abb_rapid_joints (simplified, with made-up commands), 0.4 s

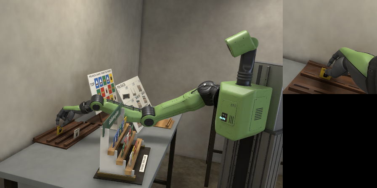R joints 49 36 58 -55 47, 700 -572 73, 46 -13 -88, 47 -81 36, 0, tips 20 40 124, 21 67 126, 5 35 76, -9 33 67. Torso joints 543. Base. Camera 1053 646 552, -55 -80 -23, -83 55 7
MoveAbsJ [48.7,36.0,58.2,-54.8,47.2], v10, fine, tool0;
g_MoveTo 0.0;
Set_thumb [19.9,40.2,124.0];
Set_index [21.1,67.2,125.7];
Set_middle [5.3,34.6,76.1];
Set_ring [-9.4,33.0,67.3];
Set_torso [543.0];
Set_base [0.0,0.0,0.0];

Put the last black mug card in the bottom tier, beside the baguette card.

MoveAbsJ [47.8,35.6,56.9,-52.7,47.7], v40, fine, tool0;
Set_thumb [20.3,40.0,123.8];
Set_middle [5.3,33.9,77.0];
Set_ring [-9.2,32.3,66.6];
